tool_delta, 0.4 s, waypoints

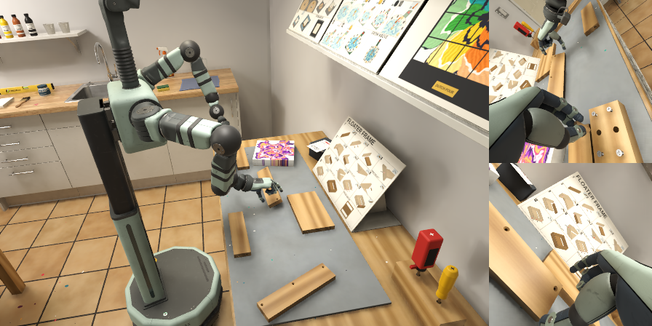R 60 749 960, 43 90 6, 89 -43 15, 48, tips 13 -2 104, 13 80 105, 5 36 63, -9 34 55. L -117 714 1259, -1 100 0, -63 -1 78, 1, tips 13 -32 104, 20 -48 106, 5 -45 105, -8 -34 54. Base. Camera 816, -3 53 85, 100 7 0

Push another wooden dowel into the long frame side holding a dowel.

R498498505499500500500t500500500i500500500m500500500r500500499 L500501500500500499499t500499500i500502499m500500500r500500500 B500500500
